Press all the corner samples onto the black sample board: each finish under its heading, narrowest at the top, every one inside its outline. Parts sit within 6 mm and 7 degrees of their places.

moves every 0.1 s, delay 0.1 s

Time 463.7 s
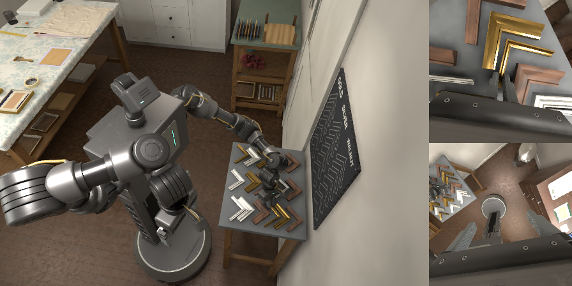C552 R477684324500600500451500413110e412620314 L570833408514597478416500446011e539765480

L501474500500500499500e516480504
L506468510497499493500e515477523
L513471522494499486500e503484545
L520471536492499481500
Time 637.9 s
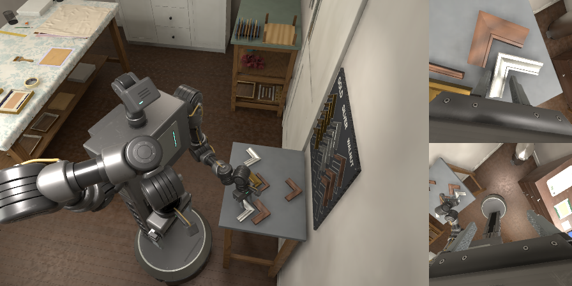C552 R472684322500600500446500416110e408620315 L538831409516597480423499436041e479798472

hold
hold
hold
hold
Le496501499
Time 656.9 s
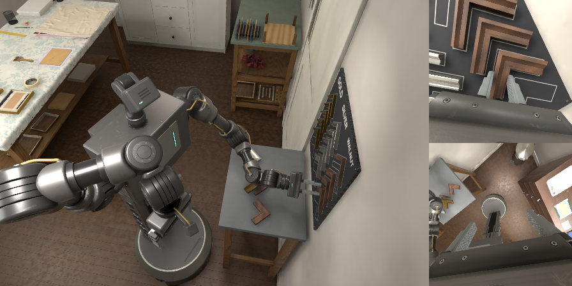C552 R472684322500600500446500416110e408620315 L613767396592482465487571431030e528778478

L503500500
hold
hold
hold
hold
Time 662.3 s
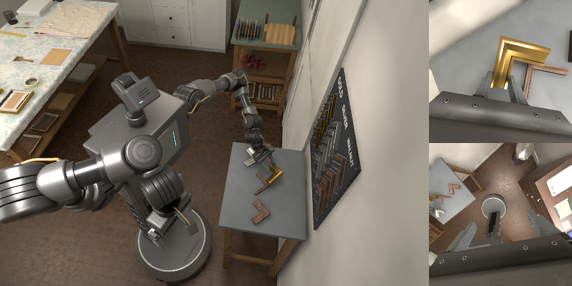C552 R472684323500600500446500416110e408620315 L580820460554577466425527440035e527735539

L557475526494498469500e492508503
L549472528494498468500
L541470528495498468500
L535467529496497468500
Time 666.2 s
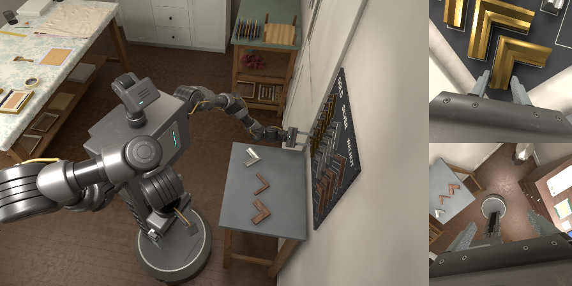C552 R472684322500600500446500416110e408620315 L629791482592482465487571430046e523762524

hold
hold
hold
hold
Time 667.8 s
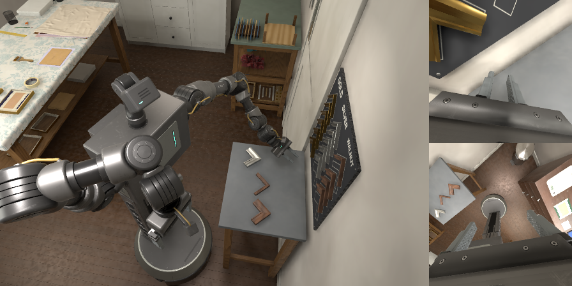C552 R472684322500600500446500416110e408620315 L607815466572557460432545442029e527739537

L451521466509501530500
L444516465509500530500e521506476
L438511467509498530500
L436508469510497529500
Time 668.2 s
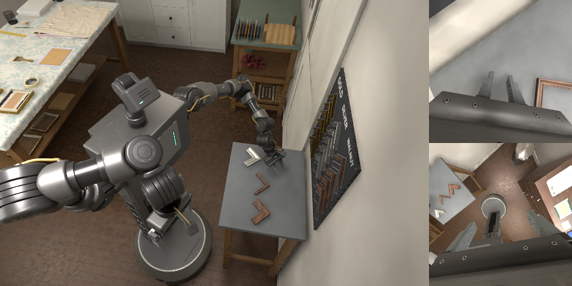C552 R472684322500600500446500416110e408620315 L586823452542585468418520446029e533740531

L448509477509497523500
L464510486506497517500
L480508493503498510500
hold
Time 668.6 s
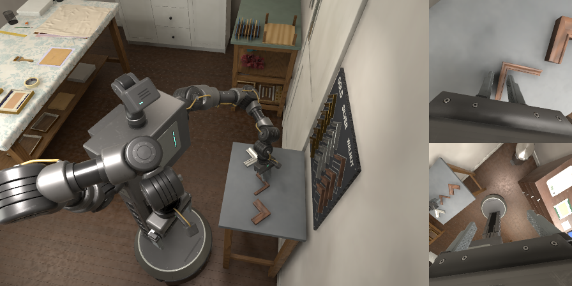C552 R472684322500600500446500416110e408620315 L567826444517596478418501444029e540746518

hold
hold
hold
hold
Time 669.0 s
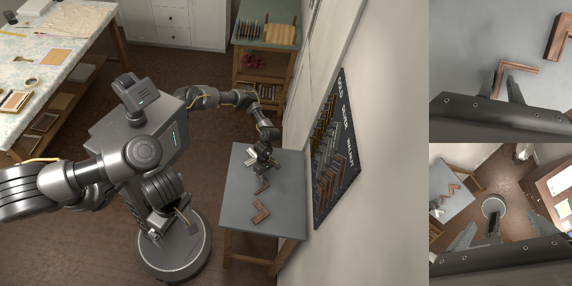C552 R472684323500600500446500416110e408620315 L566827444515597479418500443029e541747516

hold
L500500499
hold
hold
hold
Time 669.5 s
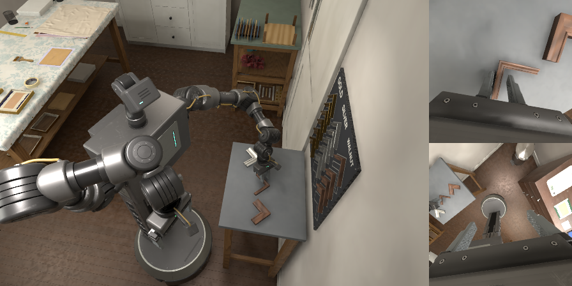C552 R472684322500600500446500416110e408620315 L566827443515597479418500443029e541747516

L500508500
L500516500
L500516500
L500511500500500500472
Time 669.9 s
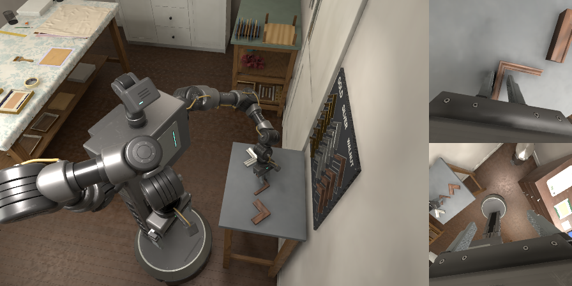C552 R472684322500600500446500416110e408620315 L566831443515597479418500443029e540748516

L500505500
hold
hold
L500497500
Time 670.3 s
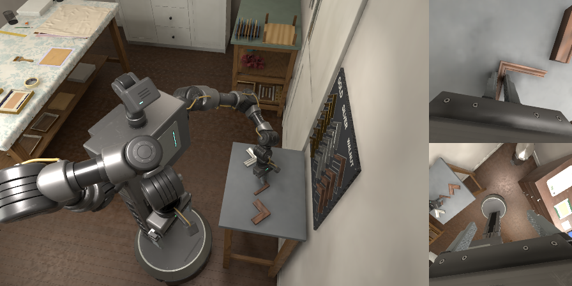C552 R472684322500600500446500416110e408620315 L566833443515597479418500443015e540750515

L500485500
L501471500499500499500
L503461497497505494500
L507457493494510487500
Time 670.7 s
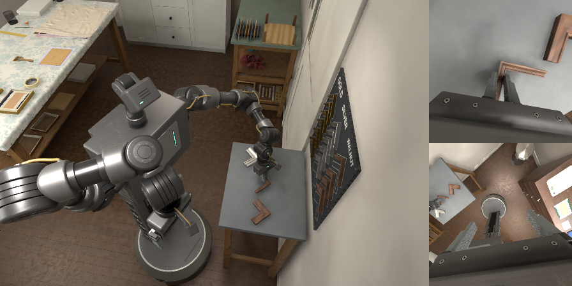C552 R472684322500600500446500416110e408620315 L567825443516596478417501444015e540747516

L513457488490513481500
L518459483487513477500
L521461478486511476500
L524460475485509475500
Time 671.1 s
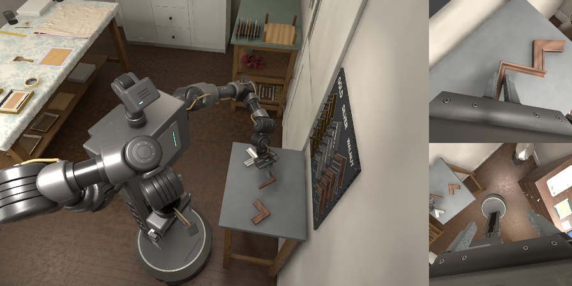C552 R472684322500600500446500416110e408620315 L572808437536584460411518458015e538740526

L525459472485505474500e487502513
L525456471485502473500
L524452470486499472500
L523448470486496472500
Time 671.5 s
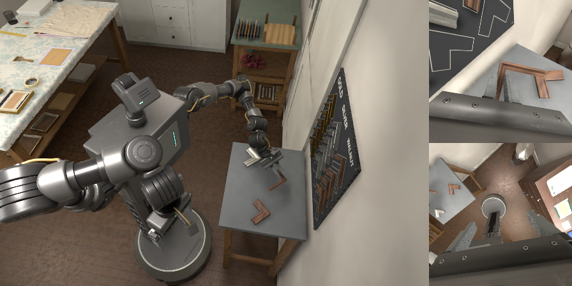C552 R472684322500600500446500416110e408620315 L582790426559557443419541458015e533740531

L522445470488492472500
L521442471489490473500
L519439472491487473500
L517436472493486473500e486562424
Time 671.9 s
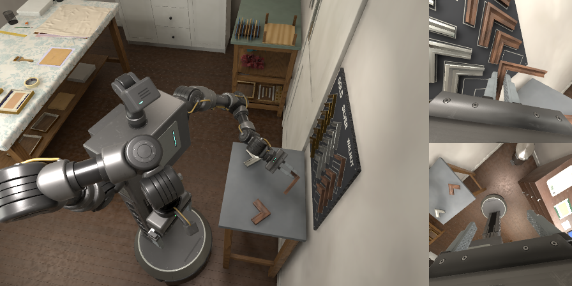C552 R472684323500600500446500416110e408620315 L591767414580521443444560443015e528759521

L515434473496484474500e490550414
L513432474497485476500e497534411
L511433475498488483500e507515420
L511435477499492489500e517498433
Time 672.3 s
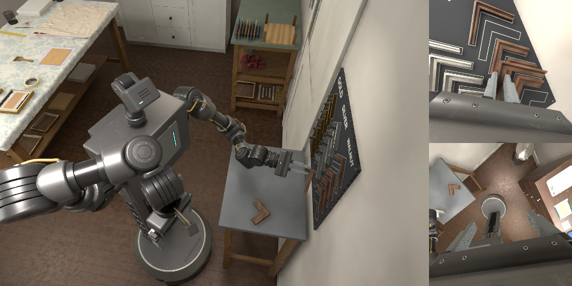C552 R472684322500600500446500416110e408620315 L597740403591488460479570431015e525779489

L512445481500496495500e521487452
L512462486e519485470
L507479493
hold
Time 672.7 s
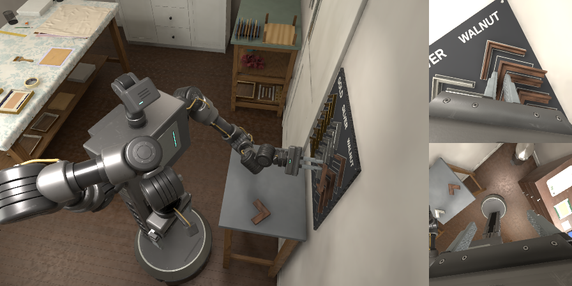C552 R472684322500600500446500416110e408620315 L602720396592482465487571430015e532775468

L500499500
hold
hold
L510500498500500500509
L520500497500499500500
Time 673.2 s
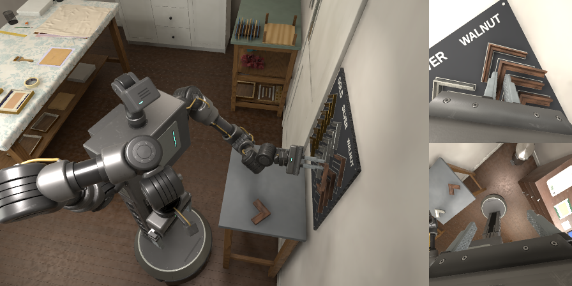C552 R472684322500600500446500416110e408620315 L602719395592482465487571430015e533774467

L522500497
L519501497
L514500497
L510499498
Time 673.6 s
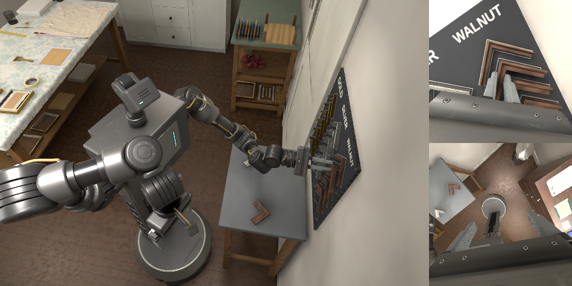C552 R472684322500600500446500416110e408620315 L610719394592482466488571430016e537771468

L506499499
L503499499500500500509
hold
hold
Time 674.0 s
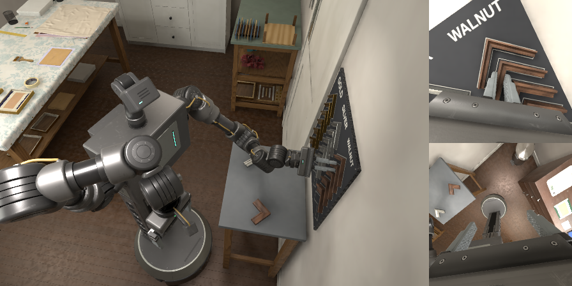C552 R472684322500600500446500416110e408620315 L613719394592483466487571430016e538770468

hold
L502500500
hold
L501500501500500500510
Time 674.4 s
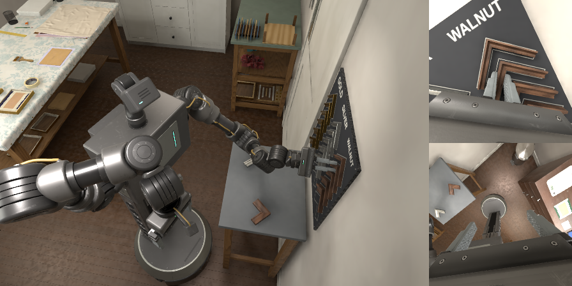C552 R472684322500600500446500416110e408620315 L613719393592482466488571430016e538770468

L501500500500500500508
hold
hold
hold
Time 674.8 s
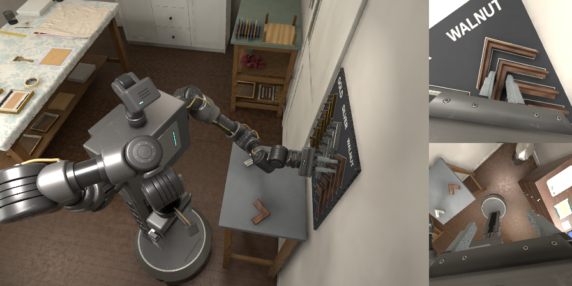C552 R472684322500600500446500416110e408620315 L613719393592482466488571430024e538770468

hold
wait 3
L500500501
L499500502
hold
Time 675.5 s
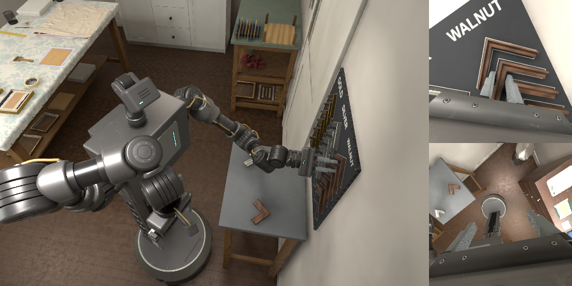C552 R472684322500600500446500416110e408620315 L613719394592482466488571430024e538770468

hold
hold
L487500502
L474503506500500500508
L471517514
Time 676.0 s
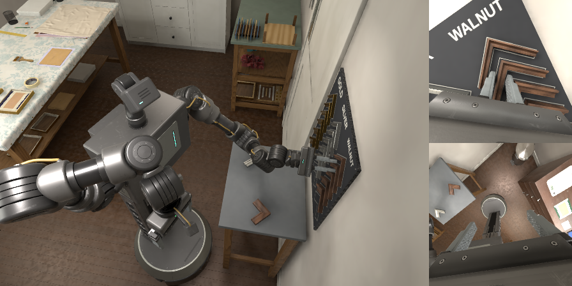C552 R473684322500600500446500416110e408620315 L610719394592482466487571430024e536772468

L478534522500500501516e479517531
L486550531500501507500
L492559537500503513508
L494562540500503516500
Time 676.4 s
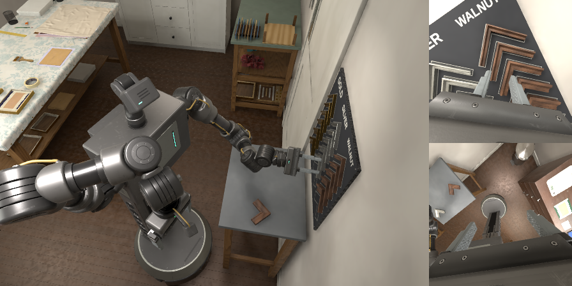C552 R472684322500600500446500416110e408620315 L602732402593486465484570431040e529777479

L492561542501503517500
L489559543502504518500e491475574
L487556545502504518500e495461576
L485554547503503519500
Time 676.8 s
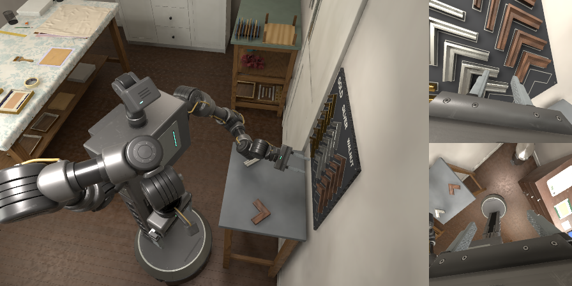C552 R472684322500600500446500416110e408620315 L599757419591508460465565433048e523773507

L483552549504503521500
L479550551504503522500
L476547552505503523500
L471544553506503524500
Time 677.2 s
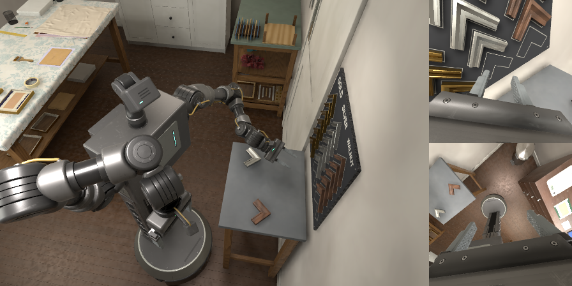C552 R472684323500600500446500416110e408620315 L591778440583535457445555438048e522750535

L468540555507502525500
L464537555507502526500
L461535555508501526500
L458535554509501527500
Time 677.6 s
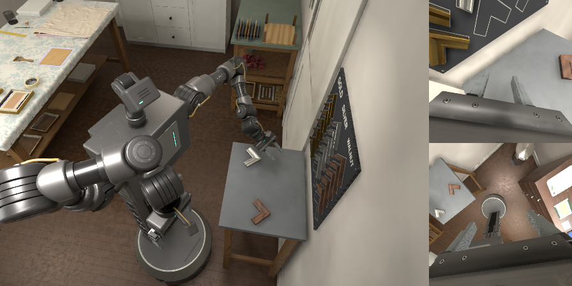C552 R472684322500600500446500416110e408620315 L579795462565564459427538444048e525717546

L457536552510500528500
L459541546510499529500
L463547537510498527500
L475547523508498521500
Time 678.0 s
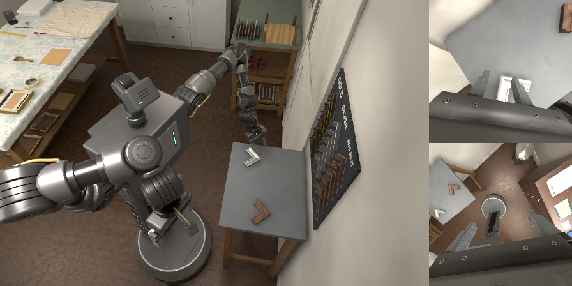C552 R472684322500600500446500416110e408620315 L561811483535589470416515448048e526702546

L487540510505499515500
L495524502502499508500
L498509499
hold
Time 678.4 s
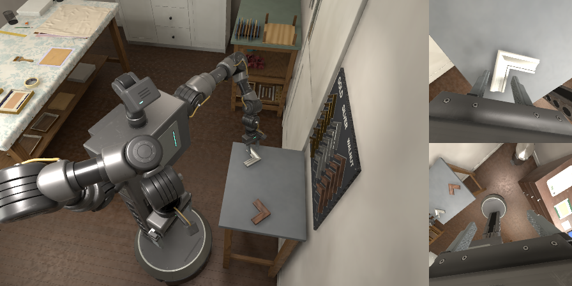C552 R473684323500600500446500416110e408620315 L554826490514597478416500446048e525716547

hold
hold
hold
hold
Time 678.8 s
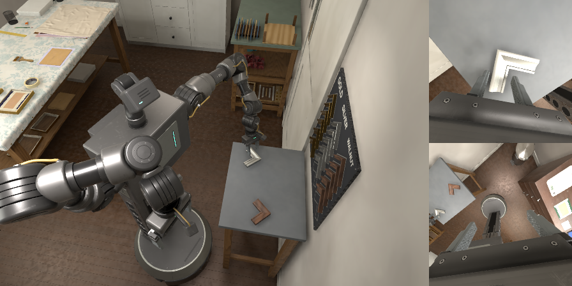C552 R472684322500600500446500416110e408620315 L554827490514597478416500446048e525716547

L501501500
hold
L501500499
hold
